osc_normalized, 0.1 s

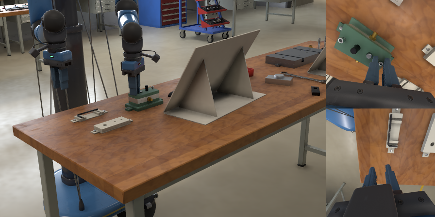R 401 -342 132, 0 0 -100, 97 23 0, 24. L 495 -86 69, 0 0 -100, 41 -91 0, 14. Base. Camera 1734 -1095 571, -69 64 -34, 69 73 -3

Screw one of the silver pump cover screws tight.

[0.000, 0.000, 0.000, 0.000, 0.000, 0.000, 0.49, 0.000, 0.000, 0.000, 0.000, 0.000, 0.000, 0.50, 0.000, 0.000, 0.000]
